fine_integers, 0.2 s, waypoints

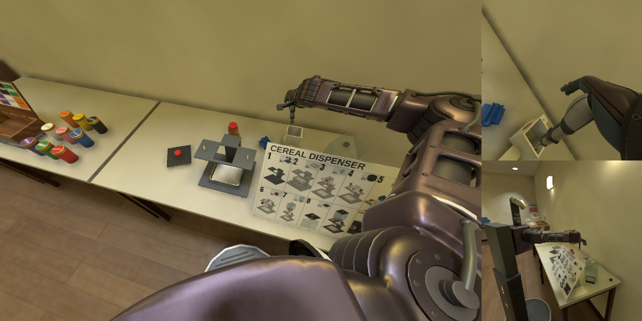R 573 -339 232, 15 -17 -97, 96 -19 19, 81, tips 13 -10 103, 20 88 105, 5 90 106, -9 34 55, -18 33 50. Base. Camera 120 -21 642, 54 -14 -83, -25 -97 0
57306,-33871,23245,22587,18317,166,8060,1252,-996,10321,2035,8781,10478,541,8956,10559,-865,3366,5540,-1809,3293,5002,0,0,0

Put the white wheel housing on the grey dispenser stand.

57221,-36940,18861,24551,16519,-1880,8060,1253,-1057,10335,2038,8912,10464,536,8983,10554,-878,3366,5456,-1735,3302,4946,19,-56,7
